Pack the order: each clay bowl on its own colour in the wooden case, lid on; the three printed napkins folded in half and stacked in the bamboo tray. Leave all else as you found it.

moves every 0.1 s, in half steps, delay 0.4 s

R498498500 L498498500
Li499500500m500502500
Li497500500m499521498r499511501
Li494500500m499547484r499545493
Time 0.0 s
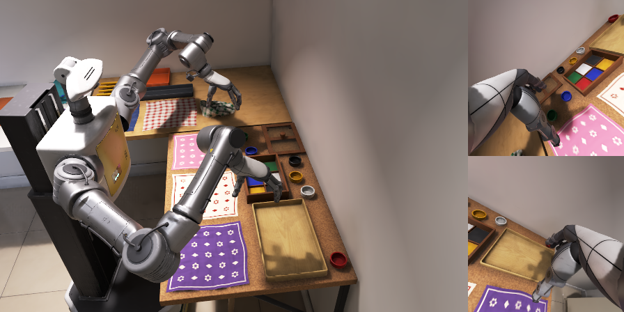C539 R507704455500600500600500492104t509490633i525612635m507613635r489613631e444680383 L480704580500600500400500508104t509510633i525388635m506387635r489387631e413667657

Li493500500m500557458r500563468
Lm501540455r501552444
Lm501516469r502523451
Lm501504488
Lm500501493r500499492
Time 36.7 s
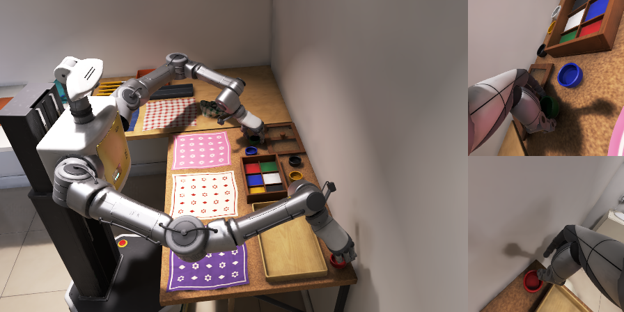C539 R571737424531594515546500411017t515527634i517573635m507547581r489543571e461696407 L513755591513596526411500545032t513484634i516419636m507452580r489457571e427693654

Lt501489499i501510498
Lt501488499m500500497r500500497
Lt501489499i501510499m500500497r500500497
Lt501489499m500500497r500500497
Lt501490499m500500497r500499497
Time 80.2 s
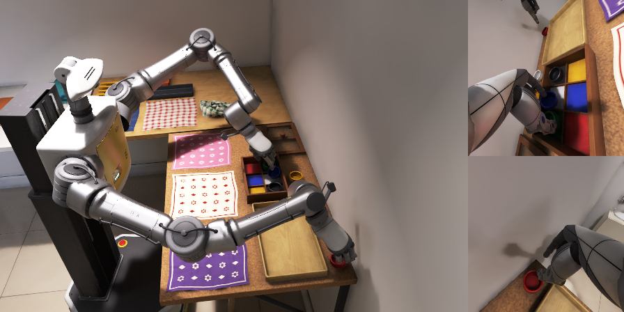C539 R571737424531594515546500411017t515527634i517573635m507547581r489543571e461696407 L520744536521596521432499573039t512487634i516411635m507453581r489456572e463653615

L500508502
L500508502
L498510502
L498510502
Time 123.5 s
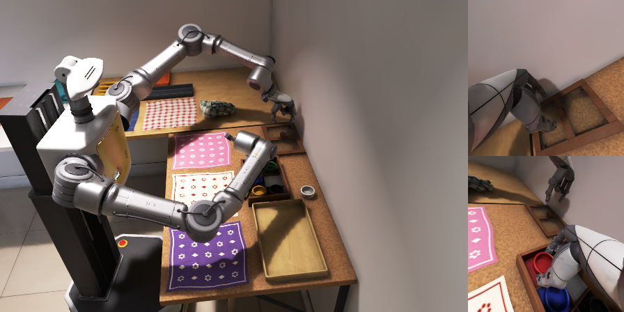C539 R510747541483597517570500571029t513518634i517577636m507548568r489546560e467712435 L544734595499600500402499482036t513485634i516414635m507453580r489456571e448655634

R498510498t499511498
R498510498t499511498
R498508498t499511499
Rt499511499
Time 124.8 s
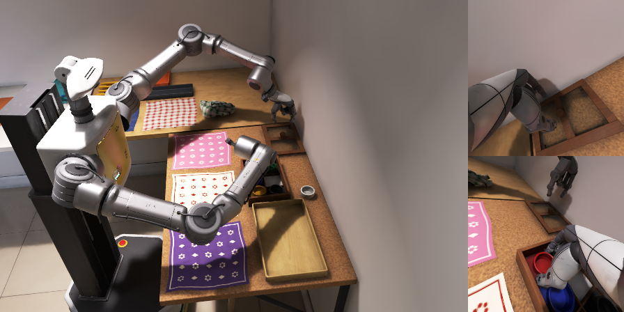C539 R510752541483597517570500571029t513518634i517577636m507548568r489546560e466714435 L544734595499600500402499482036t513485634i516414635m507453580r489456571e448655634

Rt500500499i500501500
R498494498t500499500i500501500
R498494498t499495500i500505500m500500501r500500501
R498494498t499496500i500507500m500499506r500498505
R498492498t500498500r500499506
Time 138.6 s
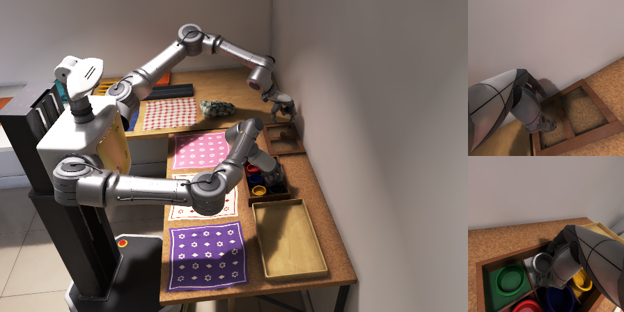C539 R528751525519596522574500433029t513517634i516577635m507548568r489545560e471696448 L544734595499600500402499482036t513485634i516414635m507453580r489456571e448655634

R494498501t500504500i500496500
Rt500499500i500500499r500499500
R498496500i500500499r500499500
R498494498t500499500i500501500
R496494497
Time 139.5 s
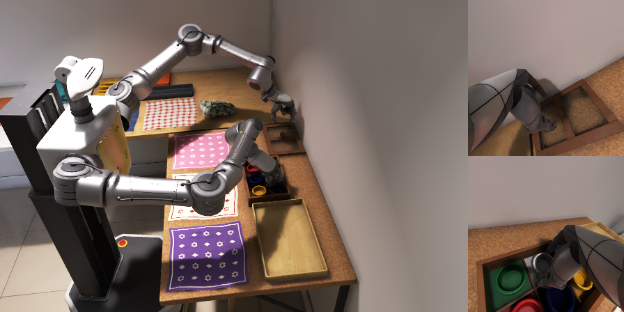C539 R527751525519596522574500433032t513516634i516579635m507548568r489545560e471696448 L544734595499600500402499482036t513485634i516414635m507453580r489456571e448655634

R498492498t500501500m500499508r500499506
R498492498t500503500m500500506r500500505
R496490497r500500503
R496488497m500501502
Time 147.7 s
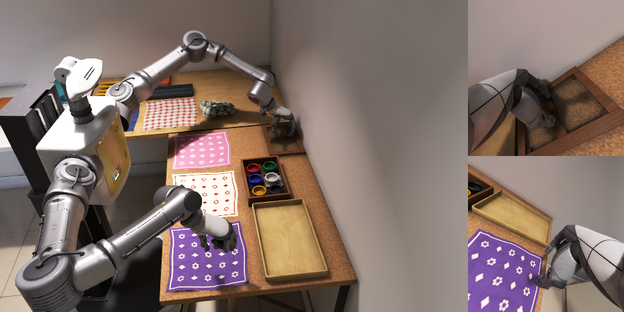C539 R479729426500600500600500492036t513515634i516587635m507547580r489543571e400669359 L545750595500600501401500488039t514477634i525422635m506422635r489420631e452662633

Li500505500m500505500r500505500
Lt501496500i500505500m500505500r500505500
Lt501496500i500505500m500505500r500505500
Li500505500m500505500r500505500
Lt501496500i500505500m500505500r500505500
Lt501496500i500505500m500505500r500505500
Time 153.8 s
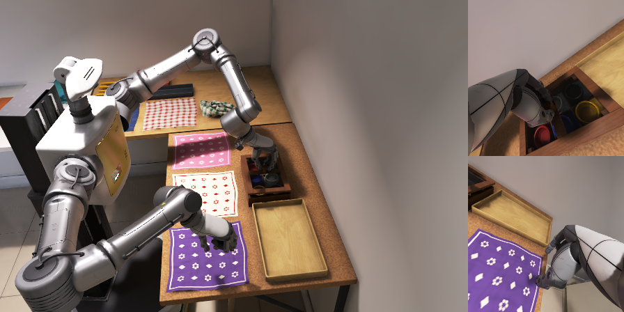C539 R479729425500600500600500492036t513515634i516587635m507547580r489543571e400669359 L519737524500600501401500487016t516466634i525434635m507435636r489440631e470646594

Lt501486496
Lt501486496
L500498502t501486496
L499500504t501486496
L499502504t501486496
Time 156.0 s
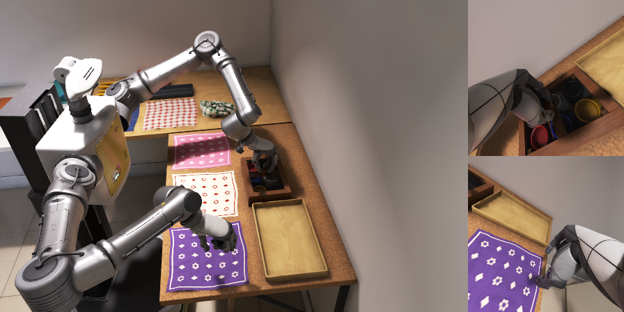C539 R479729426500600500600500492036t513515634i516587635m507547580r489543571e400669359 L520741525500600501401500487015t516467634i525435635m506436635r489440631e471649594

Lt501485495
Lt500485496i499509497
Lt500487497i499508498m500503499
Lt500495499i500503499m500501499
Lt500500499i499500500m500499500
L500500502t500501500i500499500r500499500
Lm500499500r500498500
Lt500501500i500499500m500499500r500498500
Lt500501500i500498500m500497500r500497500
Lt499505500i500493500m500493500r500493500
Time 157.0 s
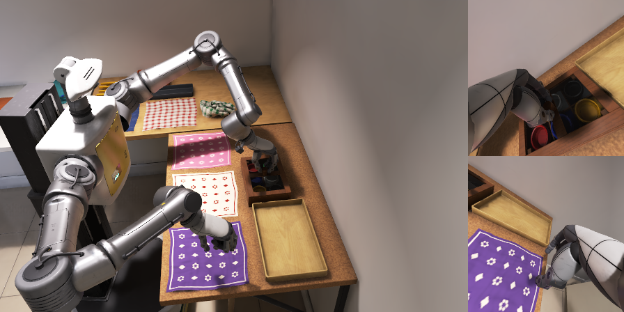C539 R479729425500600500600500492036t513515634i516587635m507547580r489543571e400669359 L520741525500600501401500487017t516468634i525434635m506435635r489440631e471649594

Lt499508500i500491500m500489500r500490500
Lt499506500i500492500r500490500
Li500496500r500490500
hold
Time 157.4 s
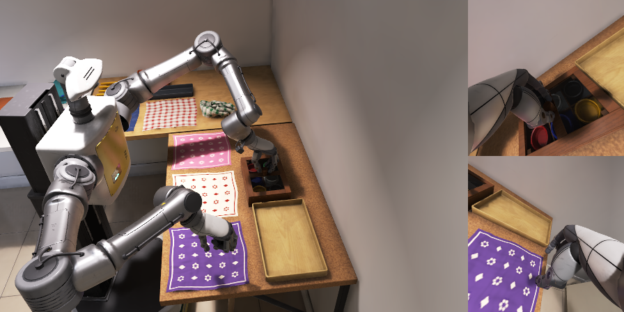C539 R479729425500600500600500492036t513515634i516587635m507547580r489543571e400669359 L520741525500600501401500487022t515470634i525432636m506432635r489437631e471649594

hold
Lt500499500m501500500
hold
hold
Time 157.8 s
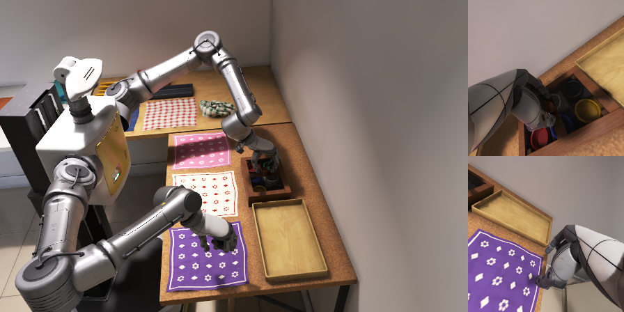C539 R479729425500600500600500492036t513515634i516587635m507547580r489543571e400669359 L520741525500600501401500487038t514477634i525423636m506422635r489424631e471649594

L497496504
L497494504
L498488502
L498484502
L498482502
L498480502
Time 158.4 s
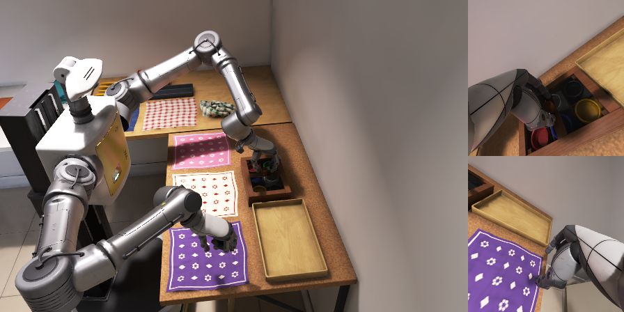C539 R479729425500600500600500492036t513515634i516587635m507547580r489543571e400669359 L520740525500600501401500487037t514476634i525423636m507422635r489422631e471649594

L500480502
L500482502
L498488502
L498492502
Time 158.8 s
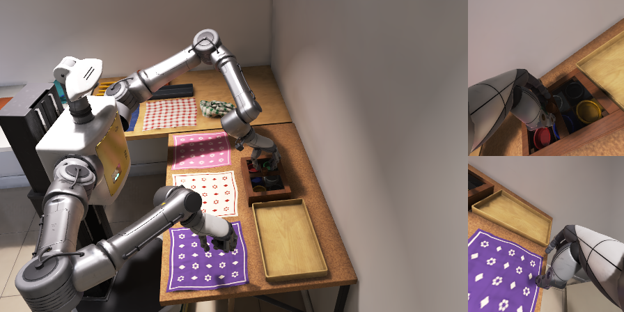C539 R479729425500600500600500492036t513515634i516587635m507547580r489543571e400669359 L520738525500600501401500487037t514476634i525423636m507422635r489422631e470647595

hold
hold
hold
L496490501t499503500i500497500m500497500r500497500
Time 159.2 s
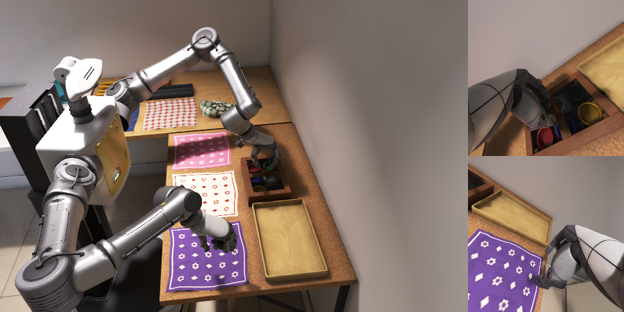C539 R479729425500600500600500492036t513515634i516587635m507547580r489543571e400669359 L520735525500600501401500487037t514476634i525423636m507422635r489422631e469646596

L494480499
L487466492
L477460480
L465472461500504500500
L458490443500508500500
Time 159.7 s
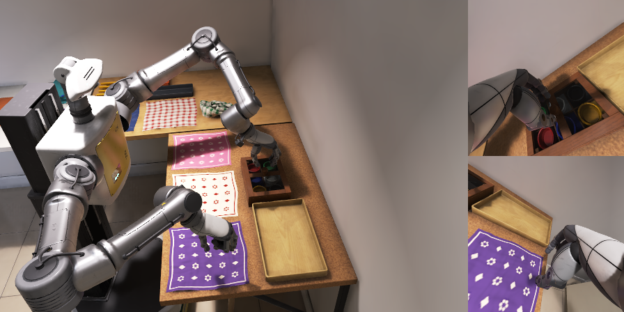C539 R479729426500600500600500492036t513515634i516587635m507547580r489543571e400669359 L520733525500600501401500487040t514477634i525421636m507420635r489420632e469645596

L453498434500508500500
L451502434498508500500
L451502436498508500500e508494443
L453500436500508500500e507492438
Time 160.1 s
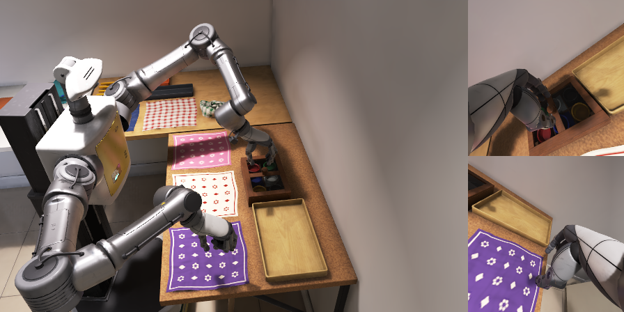C539 R479729426500600500600500492036t513515634i516587635m507547580r489543571e400669359 L514727518500600501401500489043t514479634i525420636m507419635r489419632e468641593

L451500436500508502500e507498440
L451502436498508502500e505500440
L453502436498508500500e503502438
L451500434500508500500
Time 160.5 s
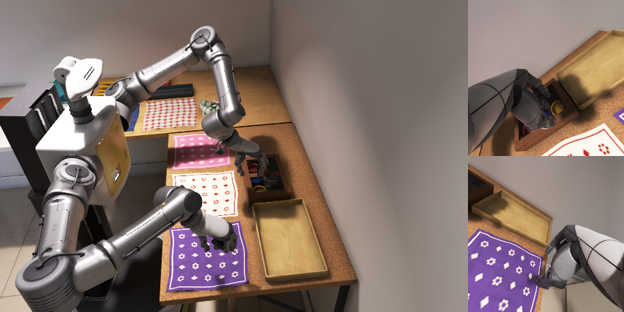C539 R479729426500600500600500492036t513515634i516587635m507547580r489543571e400669359 L504727503501600500400501495043t514479634i525420636m507419635r489419632e470640582

L451500434500508500500
L452500438498508500500
L458500443498508500500
L465500452
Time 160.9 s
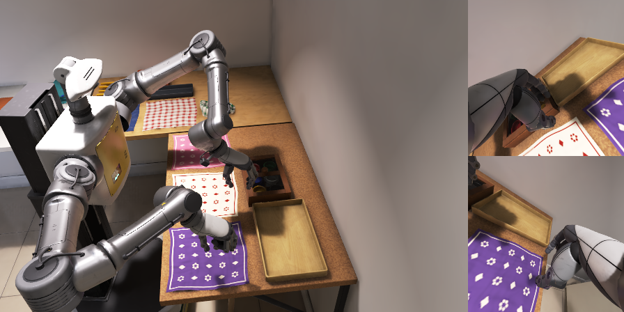C539 R479729425500600500600500492036t513515634i516587635m507547580r489543571e400669359 L494728489500600500400500501043t514479634i525420636m507419635r489419632e470638569

L475500466500504500500
L483498481
L491498493498502502500
hold
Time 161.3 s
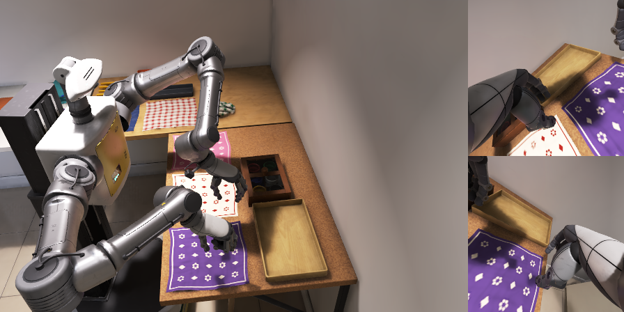C539 R479729425500600500600500492036t513515634i516587635m507547580r489543571e400669359 L485728475500600500400500506043t514479634i525420636m507419635r489419632e470639555

hold
hold
B499499501
B495493507
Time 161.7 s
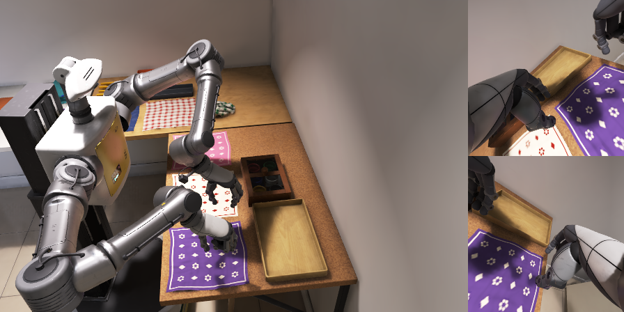C539 R479729425500600500600500492036t513515634i516587635m507547580r489543571e400669359 L482728471500600500400500508043t514479634i525420636m507419635r489419632e469639550

B487482517
B478470528
B471460536
B468456540
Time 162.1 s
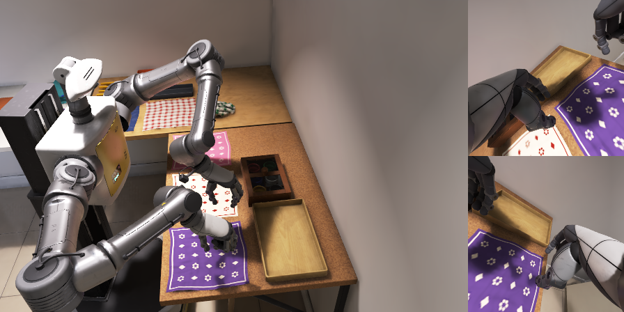C539 R479729426500600500600500492036t513515634i516587635m507547580r489543571e400669359 L482729471499600499400499508043t514479634i525420636m507419635r489419632e469639550

B469457540
L501502504 B473462535
B480472526
B489485514
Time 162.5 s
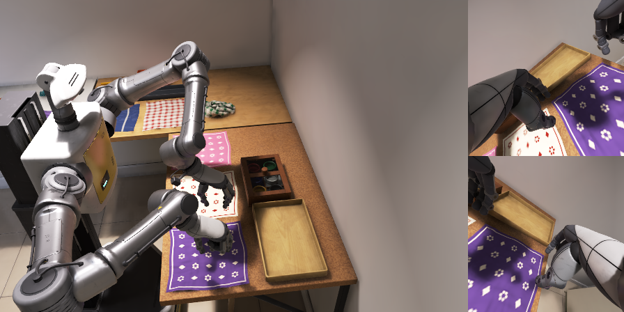C539 R475729424500600500600500501036t513515634i516587635m507547580r489543571e401668352 L474728469500600499400500499043t514479634i525420636m507419635r489419632e457639547

hold
hold
hold
hold
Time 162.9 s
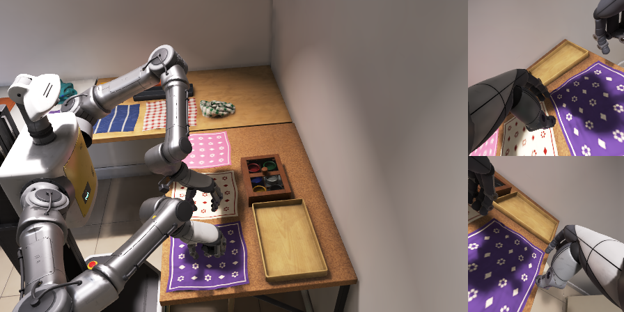C539 R472729420500600501599500510036t513515634i516587635m507547580r489543571e406669342 L466729465500600500401500489043t514479634i525420636m507419635r489419632e440639542

hold
hold
hold
hold
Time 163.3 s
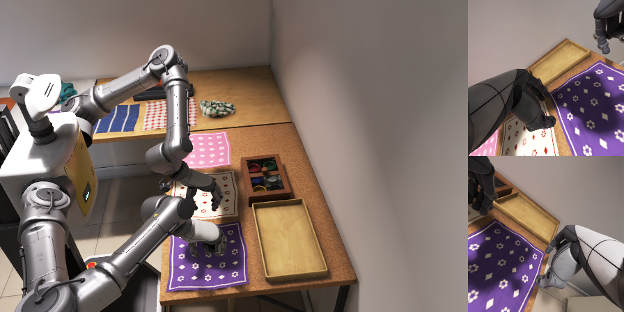C539 R472729422500600500599500511036t513515634i516587635m507547580r489543571e406669341 L466729467499600499401499489043t514479634i525420636m507419635r489419632e439639542

R498498502i501501500m500500501 L498498502
Rt499494501i502508502m499501513r500499506
Rt498485501i505517501m498512535r499502528
Rt497479499i506518500m499543549r498523552
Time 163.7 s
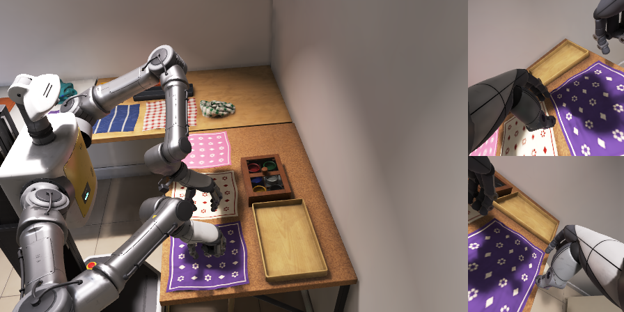C539 R472729421500600500599500511036t513515634i516587635m507547580r489543571e406669341 L466729466500600499401500489043t514479634i525420636m507419635r489419632e439639542

Rt497482498i506516498m500556539r497562551
Ri504509498m501545517r499560529
Rm501526503r502543506
Rm501512500r502518498
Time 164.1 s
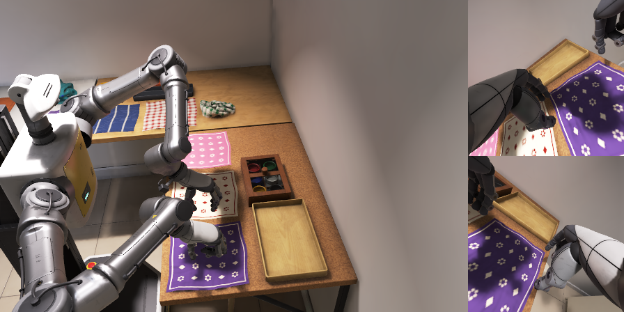C539 R472729421500600500599500511056t511504635i520600637m505553607r489542591e406669341 L466729466500600499401500489043t514479634i525420636m507419635r489419632e438639542

hold
Rt501506501i500500499m500494500r500496499 L498500502
R498502502t501509501i500497500m500489500r500491500 L498502502
R498506502t502511500i500494499m500489499r500489500 L498506502
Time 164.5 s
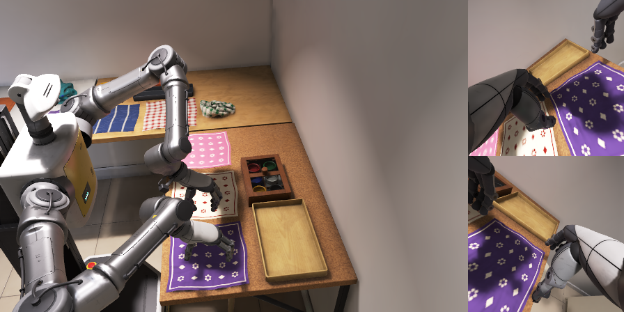C539 R472729421500600500599500511103t509490633i524609636m506609636r488608632e406669341 L466729466500600499401500489043t514479634i525420636m507419635r489419632e438639542

R496512499t502510500i501496499m500491500r500489500 L498512500
R494516499t502510500i501497498m500491500r500489500 L498518500
R494518499500502500500t502510500i500496499m500490500r500489500 L498520500500502500500
R496520499t502511500i500493499m500489500r500490500 L498520500
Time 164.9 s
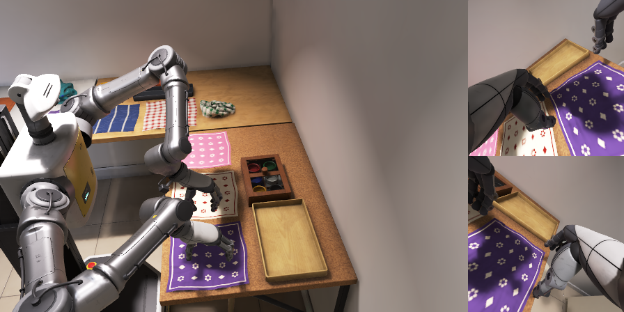C539 R472729421500600500599500511090t510497634i524603637m506603636r489605631e406669341 L466729466500600499401500489043t514479634i525420636m507419635r489419632e439640541

R496522497t502511500i500491500m500489500r500490500 L498520500
R494522497t501509500i500490500m500495500r500495500 L498522500500502498500
R494520499t500502500i500489500m500495500r500495500 L498522502
R494520499498502500500t500502500i500495500 L498522502
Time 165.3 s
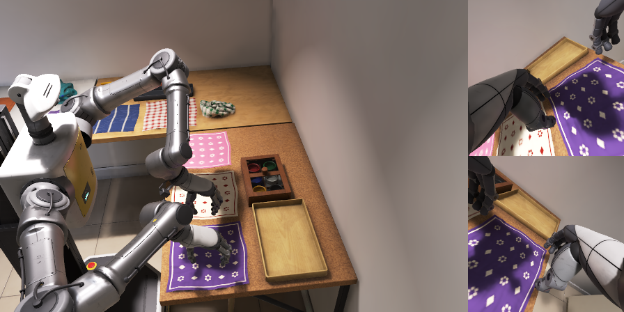C539 R471733420500600501600500510068t512510634i525598636m506591635r489591631e406670341 L466733465499600500401499490043t514479634i525420636m507419635r489419632e440642540

R494520499t500502500i500495500 L498522502
R496520499t500501500i500499500 L498522500
R496520499t500506499i500496499m500498499 L498522500
R496522499t500501500i500498500m500501500 L498522500500502500500
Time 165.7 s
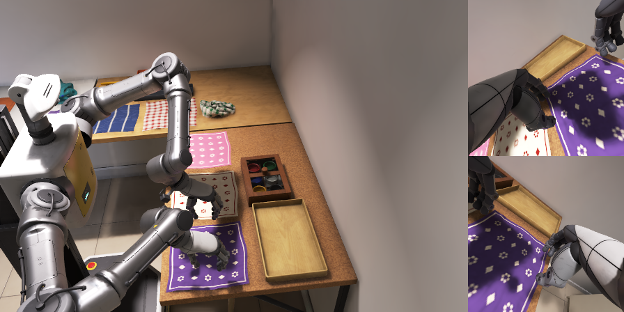C539 R470738420500600500600500510048t513519634i525585635m506582635r489582631e406672340 L466738465500600500400500491043t514479634i525420636m507419635r489419632e441645539

R496522499t500503500i500498500m500499500 L498522502
R498522502t500498501i500500501m500501501 L498520502
R498522502 L498520502
R498520500500502500500 L498522502
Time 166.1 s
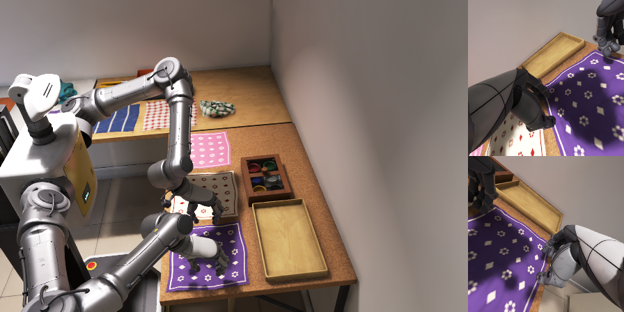C539 R470743419500600500600500509042t514523634i525581635m506580635r489581631e406674340 L466744465500600500400500491043t514479634i525420636m507419635r489419632e442648537

R498520500 L498522502
R498520502 L498520502
R498518502 L498518502
R498512502 L498514502
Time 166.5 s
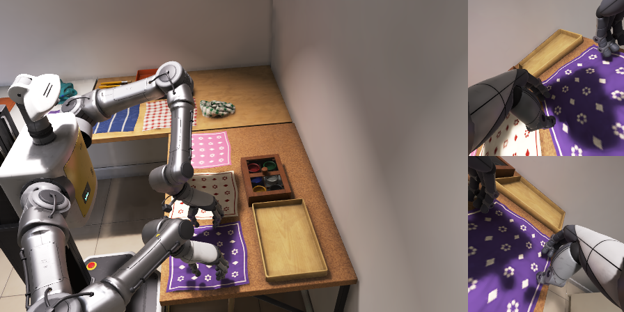C539 R470749419500600500600500509043t514521634i525581636m506581636r489581631e407676340 L466749465500600500400500492043t514479634i525420636m507419635r489419632e443651536

R498508502 L498508502
L500504502
R498500502
L498498502
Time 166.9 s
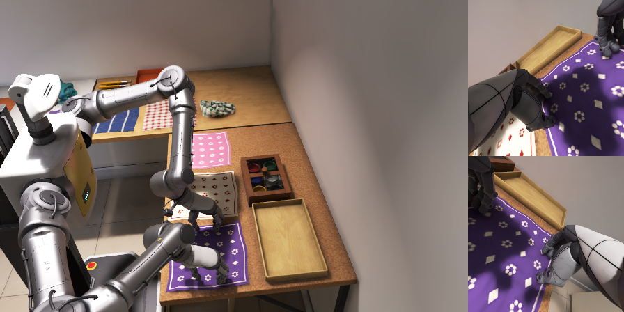C539 R470753419500600500600500508044t514521634i525581636m506581636r489581631e408679340 L466753465500600500400500492043t514479634i525420636m507419635r489419632e444654535

hold
hold
hold
hold
R498500502 L498500502
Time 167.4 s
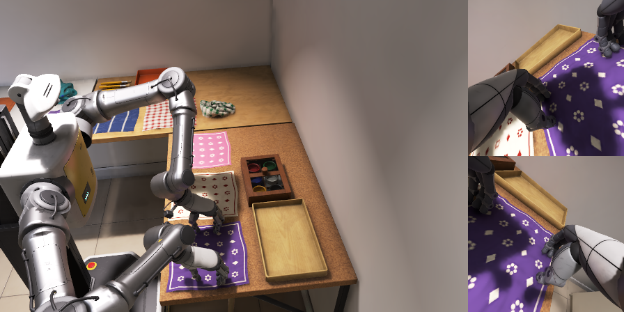C539 R470754419500600500600500508044t514521634i525581636m506581636r489581631e408679341 L466754465500600500400500492043t514479634i525420636m507419635r489419632e445655535

R498502502 L498502502
R498504502 L498504502
L500504502
R498502502
R498504502 L498500502
R498504502 L498500502
R498502502 L498502502
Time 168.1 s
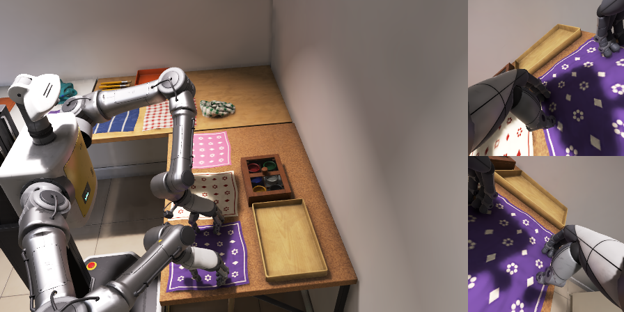C539 R470755419500600500600500508044t514521634i525581636m506581636r489581631e408680341 L466755465500600500400500492043t514479634i525420636m507419635r489419632e445656535

R498502502 L498502500
hold
hold
hold
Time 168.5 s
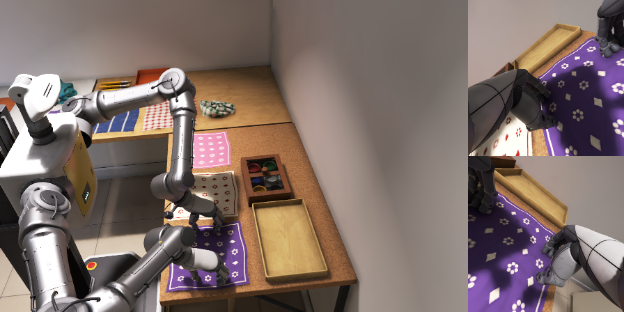C539 R470756419500600500600500508044t514521634i525581636m506581636r489581631e409680341 L466756465500600500400500492043t514479634i525420636m507419635r489419632e445656535

Ri500500499m500500499 L498500502
R498502502
L498502502
hold
Rm500500501
hold
R498504502 L498502502m499500500
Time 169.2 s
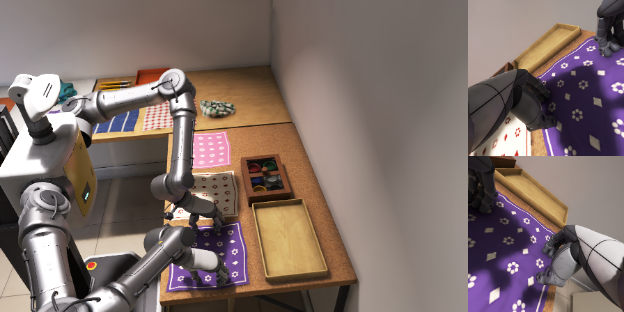C539 R470756419500600500600500508043t514521634i525580635m506581635r489581631e409681341 L466756465500600500400500492043t514479634i525420636m507419635r489419632e445657534

Rt500499499
R498502502 Li501499500
hold
L498504502
R498502502t500500501 L498502502
hold
Rr500499500
Rt500505499i500498500m500498500r500496500 Lm500500501
Rt500507499i500496500m500497500r500494500
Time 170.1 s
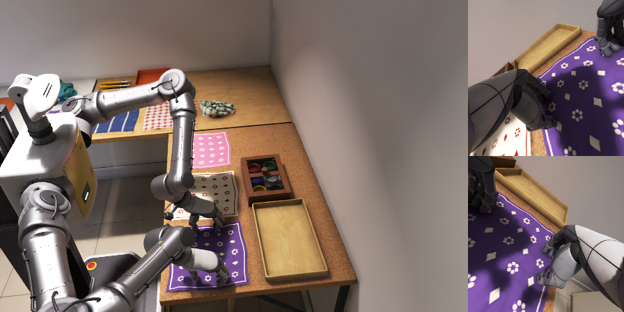C539 R470756419500600500600500508044t514520634i525581635m506580635r489581631e409681341 L466756465500600500400500492043t514479634i525420635m506419635r489419632e445657534

Rt500505499i500498500m500498500 Li500499500
Ri500499500m500498500r500497500 Lm501499500
Rt500504500i500497500m500496500r500498500 Lt500499500m501500500r500503500
Rt500505500 Lt501492499i499504500m500502500r500506500
Ri500497500r500498500 Lt501484497i499509499m500505499
R496504501t500502500i500498500m500495500r500497500 Lt502478495i499513498m500507499
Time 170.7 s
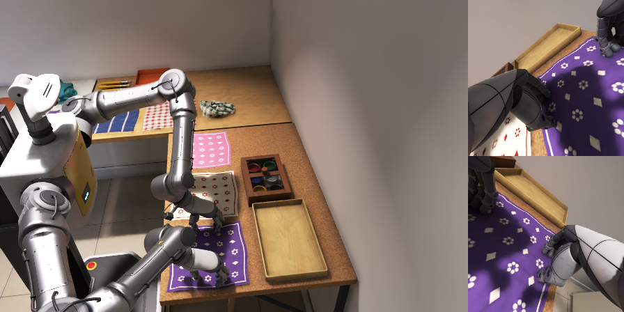C539 R470756419500600500600500508037t515526633i525578635m506579635r489576631e409681341 L466756465500600500400500492043t514479634i525420635m506420635r489419632e445657534

Rt500503499i500497499m500494499r500497500 Lt502476493i499517496m500509498r500503500
R496502501t500502500i500498500 L496502501t500486496m500507499r500504500
Rt500508498i499495499m500493499 L498502502t497515505i501495502m500500501r500501500
Rt501514496i499492499m500492499r500499500 Lm500498502
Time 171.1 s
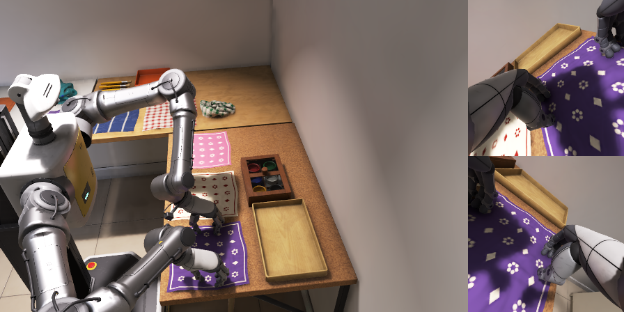C539 R470756419501600500600499508031t515530633i525575635m506579635r489573631e409681341 L466756465500600500400500492034t515472633i525421635m506421635r489424632e445657534

Rt502525491i499485496m500491498r500498500 L498502502t497514505i501495503m500500502r500501500
R498502502t501520493i499486496m500492498r500497500 Lt499502501i500497501m500498501r500505500
Rt499509497i499492498m500494499r500496500 Lt500495499i500501500m499500500r500506500
Rt496479507i501509503m500506503r500503500 L500498502t500492498i500503499m500501499r500505500
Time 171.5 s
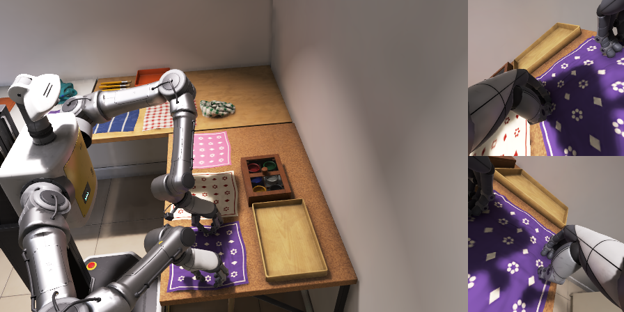C539 R470757419500600500600500508024t516533633i525573635m506574634r489571631e409681341 L466757465500600500400500492007t518455630i524435633m507429634r489427631e445657534

Ri501510504m500508504r500504500 L500498502t500493499m500502500
Ri502512504m500510504 Lt500496499
Rt498491502i501511503m500508503 Lt499498499
R500502500t499494501i501510502m500508502 Lt499498499i500501500m500501500r500501500
